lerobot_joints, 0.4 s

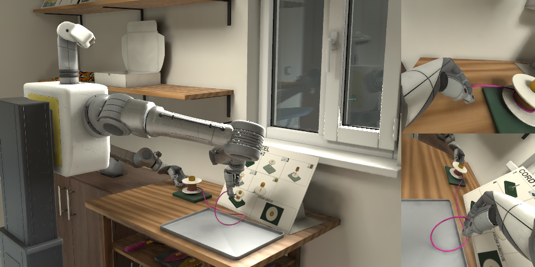R joints 50 71 -73 119 58 -37 20, 580 -234 104, -1 -1 -100, 65 76 -1, 0, tips 19 45 123, 20 55 123, 7 48 67, -11 47 60. L joints 39 49 -60 68 -81 14 -159, 710 193 16, 9 -67 -73, -99 -14 1, 0, tips 19 -45 123, 20 -56 124, 7 -49 68, -11 -47 60. Torso joints 804. Base. Camera -669 -1404 673, 67 72 -19, 73 -68 -1
{"right_j1.pos": 50.5, "right_j2.pos": 70.6, "right_j3.pos": -73.1, "right_j4.pos": 119.4, "right_j5.pos": 58.3, "right_j6.pos": -36.9, "right_j7.pos": 19.8, "right_grip.pos": 0, "right_thumb_x.pos": 18.7, "right_thumb_y.pos": 44.7, "right_thumb_z.pos": 122.6, "right_index_x.pos": 19.8, "right_index_y.pos": 55.3, "right_index_z.pos": 123.4, "right_middle_x.pos": 7.2, "right_middle_y.pos": 48.4, "right_middle_z.pos": 67.5, "right_ring_x.pos": -10.7, "right_ring_y.pos": 47.1, "right_ring_z.pos": 60.2, "left_j1.pos": 38.8, "left_j2.pos": 48.6, "left_j3.pos": -59.8, "left_j4.pos": 68.1, "left_j5.pos": -80.6, "left_j6.pos": 14.1, "left_j7.pos": -159.5, "left_grip.pos": 0, "left_thumb_x.pos": 18.6, "left_thumb_y.pos": -44.7, "left_thumb_z.pos": 122.7, "left_index_x.pos": 19.6, "left_index_y.pos": -55.9, "left_index_z.pos": 124.0, "left_middle_x.pos": 7.4, "left_middle_y.pos": -48.6, "left_middle_z.pos": 68.0, "left_ring_x.pos": -10.7, "left_ring_y.pos": -46.9, "left_ring_z.pos": 60.2, "t1.pos": 803.9, "forward.pos": 0.0, "left.pos": 0.0, "turn_left.pos": 0.0}

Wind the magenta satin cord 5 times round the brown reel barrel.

{"right_j1.pos": 53.3, "right_j2.pos": 56.5, "right_j3.pos": -71.9, "right_j4.pos": 115.8, "right_j5.pos": 50.4, "right_j6.pos": -45.9, "right_j7.pos": 29.2, "right_grip.pos": 0, "right_thumb_x.pos": 20.2, "right_thumb_y.pos": 59.3, "right_thumb_z.pos": 116.1, "right_index_x.pos": 22.4, "right_index_y.pos": 42.4, "right_index_z.pos": 115.9, "right_middle_x.pos": 7.1, "right_middle_y.pos": 48.4, "right_middle_z.pos": 67.4, "right_ring_x.pos": -10.7, "right_ring_y.pos": 47.1, "right_ring_z.pos": 60.2, "left_j1.pos": 38.7, "left_j2.pos": 48.6, "left_j3.pos": -59.7, "left_j4.pos": 68.1, "left_j5.pos": -80.5, "left_j6.pos": 14.1, "left_j7.pos": -159.6, "left_grip.pos": 0, "left_thumb_x.pos": 20.5, "left_thumb_y.pos": -59.1, "left_thumb_z.pos": 115.7, "left_index_x.pos": 22.6, "left_index_y.pos": -41.7, "left_index_z.pos": 115.7, "left_middle_x.pos": 7.4, "left_middle_y.pos": -48.7, "left_middle_z.pos": 68.1, "left_ring_x.pos": -10.7, "left_ring_y.pos": -46.2, "left_ring_z.pos": 60.3, "t1.pos": 803.9, "forward.pos": 0.0, "left.pos": -0.1, "turn_left.pos": 0.0}
